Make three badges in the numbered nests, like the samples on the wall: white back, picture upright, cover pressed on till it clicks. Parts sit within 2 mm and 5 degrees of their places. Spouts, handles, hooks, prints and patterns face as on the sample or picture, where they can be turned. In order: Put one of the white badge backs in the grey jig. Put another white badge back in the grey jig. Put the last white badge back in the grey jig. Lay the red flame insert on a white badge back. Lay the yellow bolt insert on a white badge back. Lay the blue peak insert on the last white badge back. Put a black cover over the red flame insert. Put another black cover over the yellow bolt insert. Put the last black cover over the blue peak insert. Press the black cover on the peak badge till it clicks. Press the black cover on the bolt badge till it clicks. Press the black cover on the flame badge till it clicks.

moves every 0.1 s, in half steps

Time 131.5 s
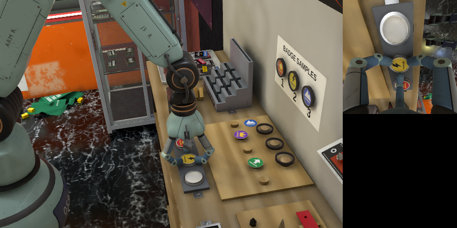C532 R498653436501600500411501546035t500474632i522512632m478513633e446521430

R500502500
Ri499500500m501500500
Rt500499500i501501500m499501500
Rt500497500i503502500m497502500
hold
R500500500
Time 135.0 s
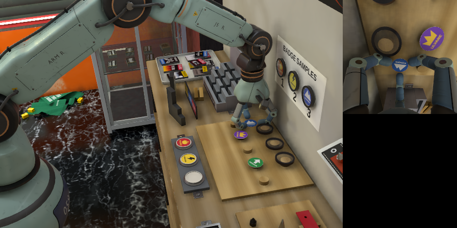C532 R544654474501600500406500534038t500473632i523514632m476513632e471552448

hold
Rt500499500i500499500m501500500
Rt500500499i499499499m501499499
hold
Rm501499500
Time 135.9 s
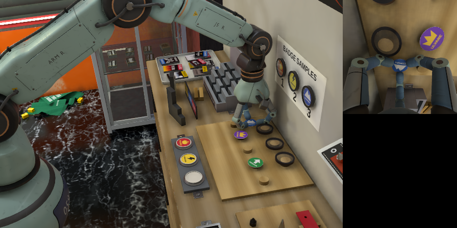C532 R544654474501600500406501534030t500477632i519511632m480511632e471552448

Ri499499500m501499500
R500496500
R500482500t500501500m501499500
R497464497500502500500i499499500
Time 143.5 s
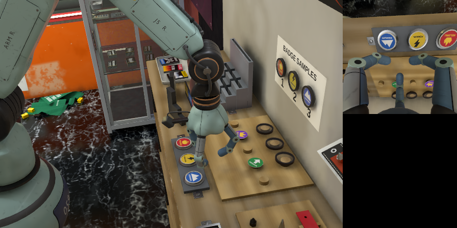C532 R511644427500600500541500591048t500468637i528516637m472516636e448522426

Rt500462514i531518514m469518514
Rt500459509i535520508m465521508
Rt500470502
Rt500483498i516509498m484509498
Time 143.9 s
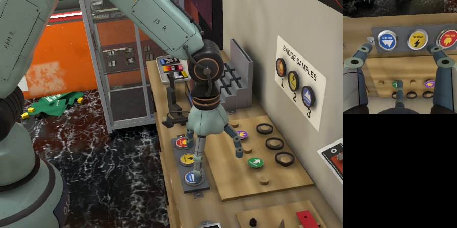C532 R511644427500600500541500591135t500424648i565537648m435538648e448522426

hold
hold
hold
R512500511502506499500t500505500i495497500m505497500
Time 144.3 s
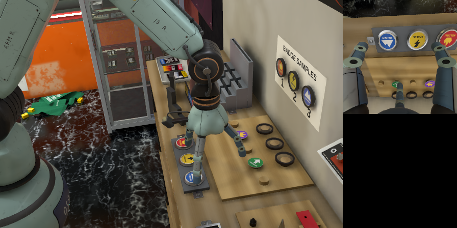C532 R511644427500600500541500591142t500418647i570540647m430540647e448522426

R525500522502514499500t500513500i490494500m510494500
R539500534499524498500i491495500m510494500
R550498542499534498500t500509499i491495499m509495499
R552498543501540498500t500506499i491495499m509495499
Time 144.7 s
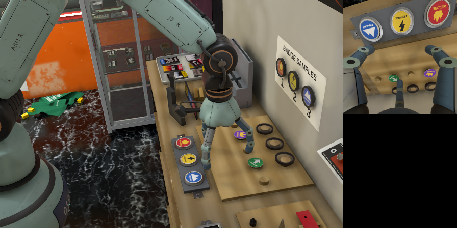C532 R520644435501600500559499581117t500433647i557533647m443533647e452525428

R550498544503544497500t500505500i491495500m510494500
R551498545503546495500t500506500i490494500m511494500
R553498545501546496500t500507500i489494500m511494500
R552500543503546497500t500508500i490494500m510494500
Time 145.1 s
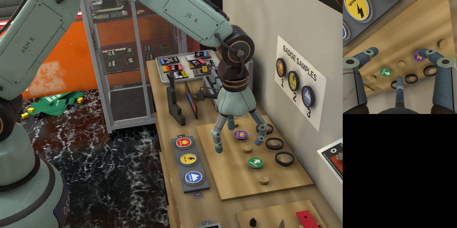C532 R532643445504600500583497556092t500441647i545526647m456526646e458530432

R552500543503546497500t500508500i490494500m510494500
R550498544503542495500t500508500i490494500m510494500
R551498545503538497500t500508500i490494500m510494500
R553498545503528497500t500509500i496497500m504498500
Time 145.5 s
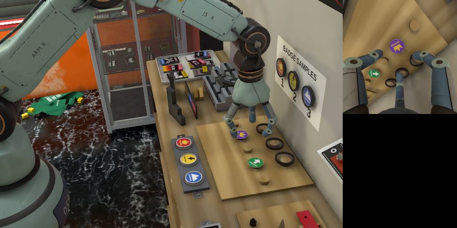C532 R543643454506600501596494529067t500451647i534519647m467519647e464538437

R552500543501518498500t500512500i495497500m504498500
R542500536t500512500m502499500
R529500527t500501499i496498499m504498499
R516498512t500499499i497498499
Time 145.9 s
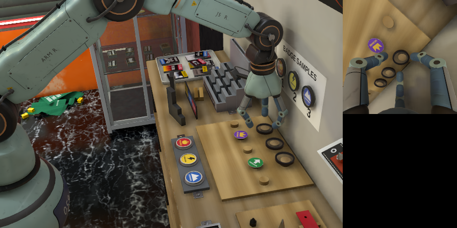C532 R551643461506600501597494524056t500460646i530517646m471517646e469546441

Rt500502500m502499500
R500500500
Ri499500500
R500502500t500502500i502501500m498501500
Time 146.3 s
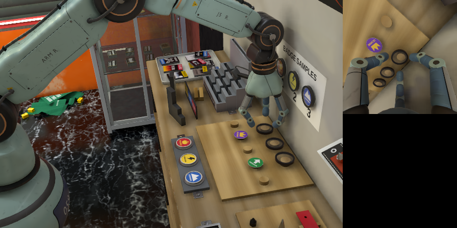C532 R551643461507600501597493524052t500464646i528516646m472517646e470546441

R500506500i502501501
R500514500
R500520500
R500524500
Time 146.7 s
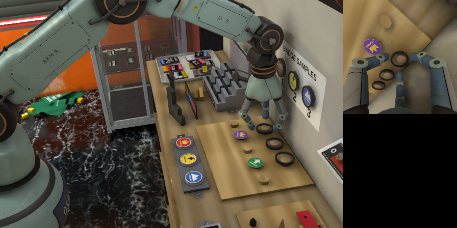C532 R551646461507600501597493524054t500465646i530517647m470518646e470547441

R500522500
R500516500
R502508499
hold
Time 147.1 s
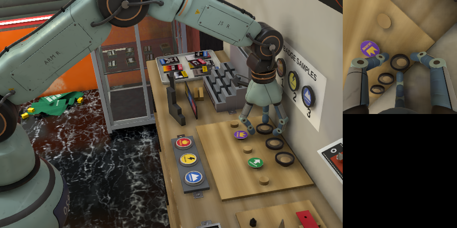C532 R551649461507600501597493524054t500465646i530517647m470518646e471549441

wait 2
Rt500504500i495498500m504498500
hold
Rt500504500i495497499m504498500
Rt500504500i495497499m503498500
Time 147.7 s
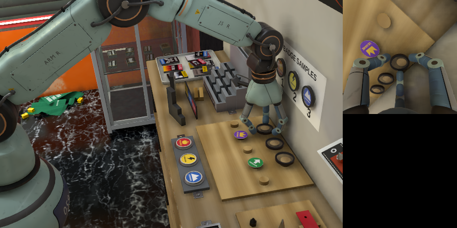C532 R551649461507600501597493524046t500469646i526515647m473516646e471549441

Rt500504500i496497500m503498500
Rt500499500i500500501m499500500
Rt500501499i498499499m502498499
hold
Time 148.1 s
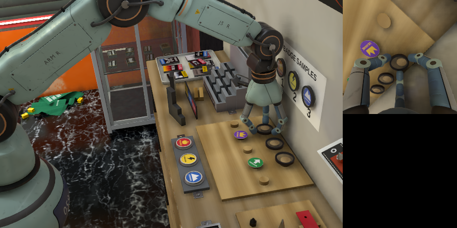C532 R551649461507600501597493524044t500469646i525514647m474515646e471549441

Rt500503499i497498498m504498499
Rt500503500i497498499
Rm503499500
hold
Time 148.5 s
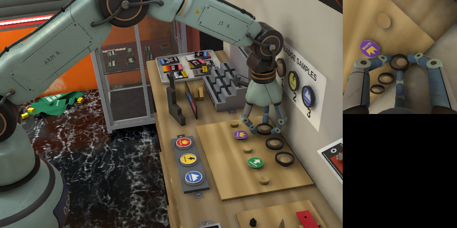C532 R551649461507600501597493524043t500470647i524514646m474515646e471549441

hold
R500484500
R494466500
R468460497
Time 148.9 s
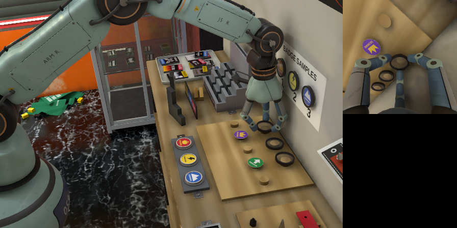C532 R551645461507600501597493524042t500470647i524514646m474515647e470547441

R437466491
R411480489
R398494486
R394500486
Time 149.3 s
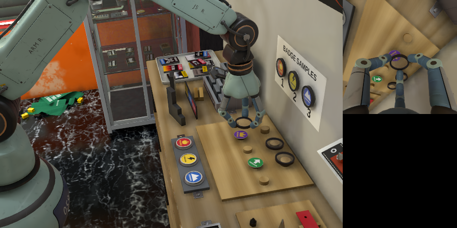C532 R534641459507600501597493524042t500470647i524514646m474515647e458532439

R391502484
R391502484
R394502486
R400502486
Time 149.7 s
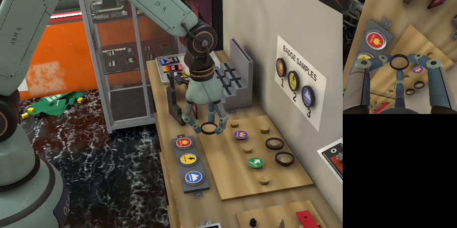C532 R510641456508600501597492524042t500470647i524514646m474515647e445520436

R409504487
R435514492
R463520496
R485514498
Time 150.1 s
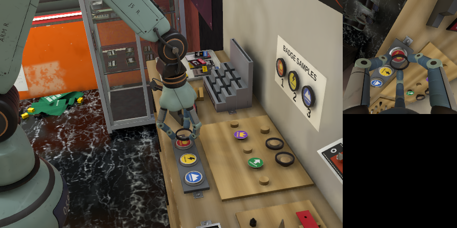C532 R496644454507600501597493524042t500470647i524514646m474515647e437516434

hold
hold
hold
R502510501498500501500i498498500m503499499
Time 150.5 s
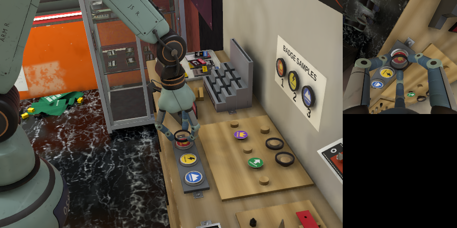C532 R495644454507600501597493524042t500470647i524514646m474515647e438516435

R502518501494500500500
R501520502491500498500t500501500
R501518502493498498500i498499499m502499499
R501514502496490499500
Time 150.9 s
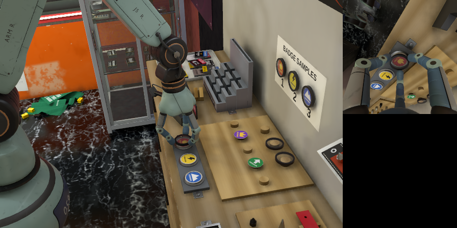C532 R495648454507600497597494525043t500470647i525514647m475515647e441518437

R500508500498482499500t500502499
R500506500499478498500
R500506500500478500500m501499500
hold
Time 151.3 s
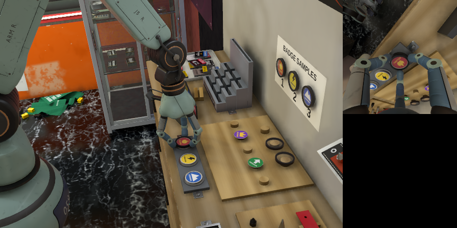C532 R496650454508600497592494539043t500470646i525514647m475515646e441518437

R500500500500496500500
Rm502499499
hold
Rt500501500i499499500
Rm501500500
Rt500499500i501501500m499501500
Rt500497500i503502500m497502501
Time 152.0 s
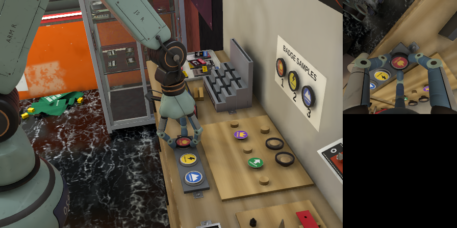C532 R496650454509600497591494540045t500469647i526515647m474516647e441518437

Rt500495500i504502500m496502500
Rt500497500i504502500
hold
hold
R500498500m499500500
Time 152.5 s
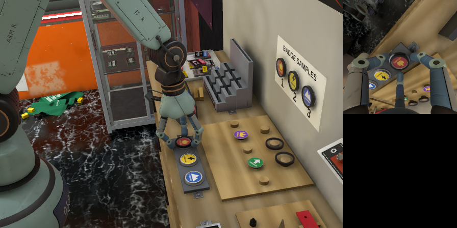C532 R496650454509600497591494540053t500466647i530517647m470518647e441518437

R500486500
R502470499
R513452496
R529444493502502501500
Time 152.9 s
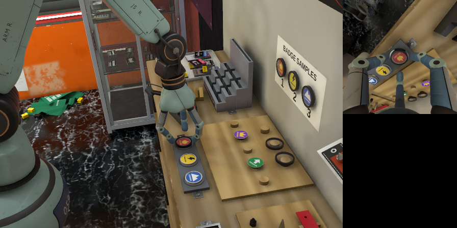C532 R497644454509600497591493540053t500466647i530517647m470517647e438516436

R562464490502506501500
R588490487502508501500
R599506483502510501500
R599506483502510499500
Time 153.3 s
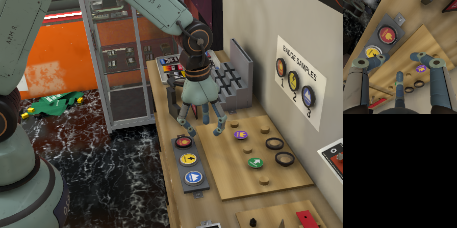C532 R513639451507600499593494535053t500466647i530517647m470517647e445520435

R599504483504510499500
R601504483504512499500
R599506483502510501500
R595506484502508499500
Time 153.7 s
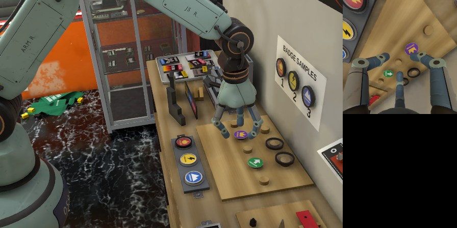C532 R535640447506600500596494527053t500466647i530517647m470517647e459531434

R594506485502506499500
R581506486502504499500
R562510490
R538510493
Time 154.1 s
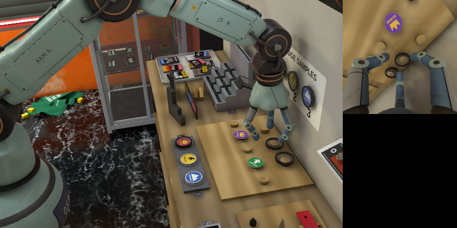C532 R552642445505600502597495524053t500466647i530517647m470517647e470544433

R518506497
hold
hold
hold
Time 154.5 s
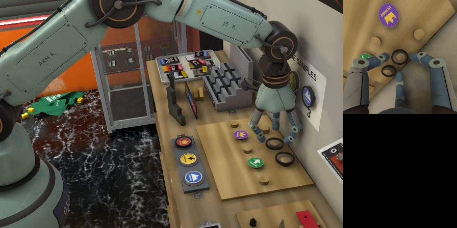C532 R554643444506600502597494524053t500466647i530517647m470517647e471546433

R501506502
R501514502
R501522502
R500524500
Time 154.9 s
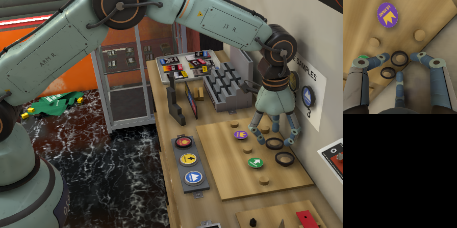C532 R554645444506600501597494524053t500466647i530517647m470517647e472547433

R500522500
R500516500
R500508500
hold
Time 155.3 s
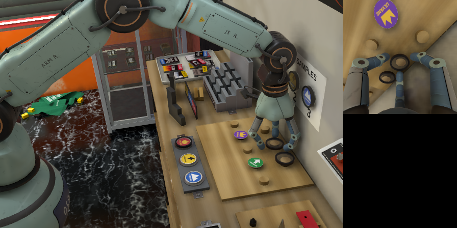C532 R554649444506600501597494524053t500466647i530517647m470517647e473549433

hold
Rt500505500i495497500m504498500
hold
Rt500505500m504498500
Rt500505500i495497500m504497500
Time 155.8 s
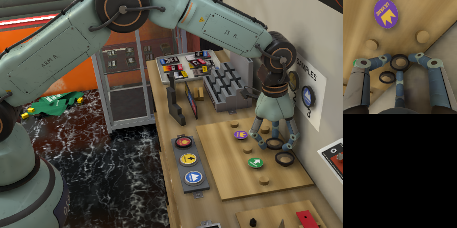C532 R554649444506600502597494524044t500470647i526515647m473516647e473549433

Rt500502500i495497500m504497500
Rt500502499i497498499m503498499
hold
hold
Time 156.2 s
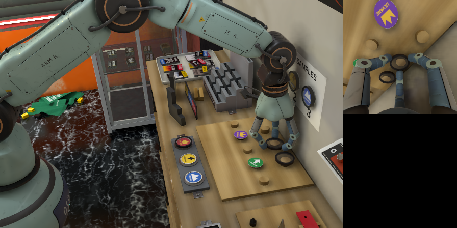C532 R554649444506600502597494524043t500471647i525514647m474515647e473549433

hold
hold
R500484500
R496466499
R467460495
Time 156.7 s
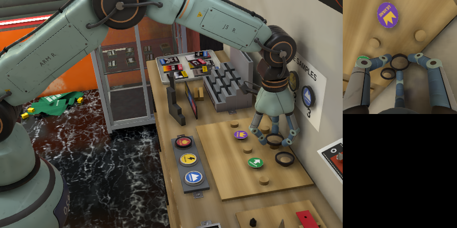C532 R553644444506600502597494524043t500471647i525514647m474515647e472547433

R435466492
R411480487
R397494484
R394500486
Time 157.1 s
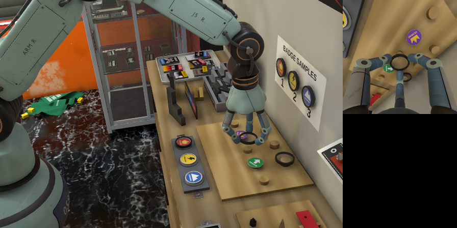C532 R534641441507600502597493524043t500471647i525514647m474515647e460532431

R391500484
R391502484
R391502484
R395502485
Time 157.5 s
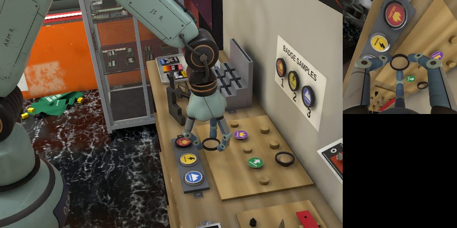C532 R510641438507600502597493524043t500471647i525514647m474515647e445520429

R409506487
R435514490
R465518496
R485514498
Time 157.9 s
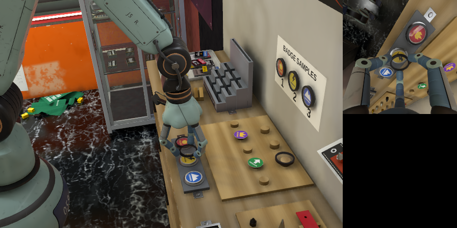C532 R498644436507600501597493524043t500471647i525514647m474515647e438516428

hold
hold
hold
R500510500m502499499
R500518500i498499499
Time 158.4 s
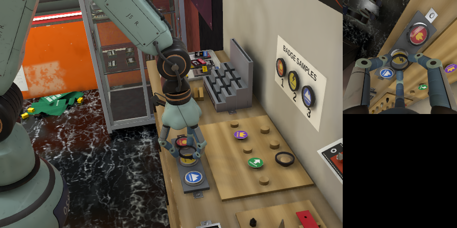C532 R498645436506600501597494524043t500471647i525514647m474515647e439516429

R500520500t500501500
R502518499
R500514500500492500500
R500508500500482500500m502500500
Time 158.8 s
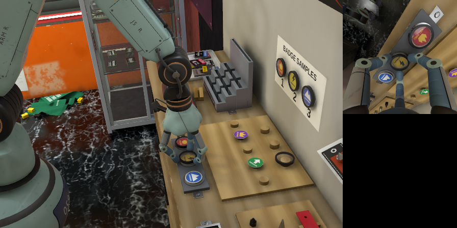C532 R498649436506600501596494526043t500470647i525514647m474515646e442518429

R500506500500476500500i499499500
R500504500500478500500
R500502500500488500500m502498499
Ri498499499
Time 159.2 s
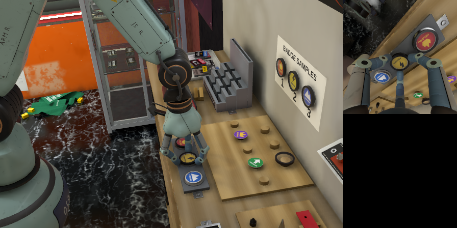C532 R498650436506600502591494540043t500471647i526514647m474516647e442518429

hold
hold
Rt500501500i499500500m501500500
Rt500501500i500500501m500501500
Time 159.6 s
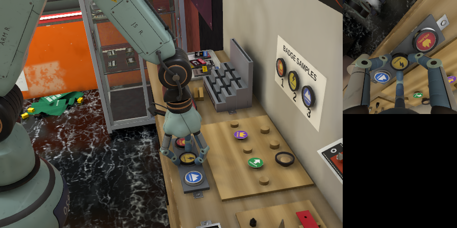C532 R498650436506600502591494540043t500471647i525514647m474515646e442518429

Rt500498500i502501500m498501500
Rt500495500i504502500m496502500
Rt500494500i504502500m496502500
Ri504502500m498501500
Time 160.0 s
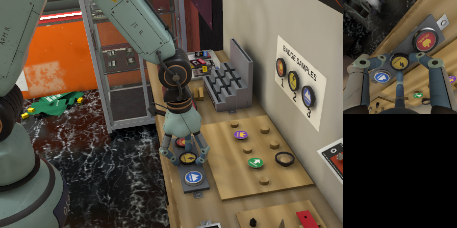C532 R498650436506600502592494540051t500466647i529516647m470517647e442518429

Ri502501500
hold
R500492500
R502478499
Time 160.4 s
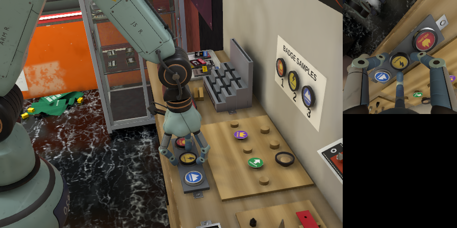C532 R498649436506600502592494540054t500465647i530517647m470518647e442518429

R508460500
R520446496500502500500
R544454493499506498500
R574478491499510498500
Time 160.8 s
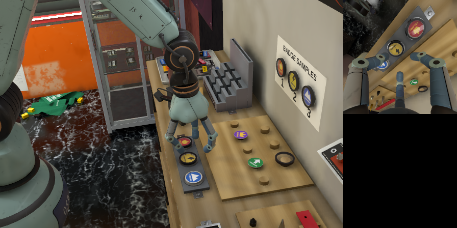C532 R505639435507600502593493537054t500465647i531517647m470518647e438515428

R597500488502514499500
R601506489502516499500
R601506489501516498500
R599506488499516496500
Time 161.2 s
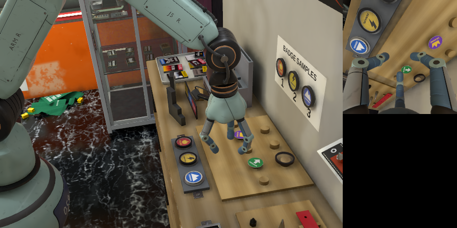C532 R526640433507600502596493526054t500465647i531517647m470518647e451524427

R600506487499516496500
R601506489501514498500
R595506489501512498500
R588506489501508498500
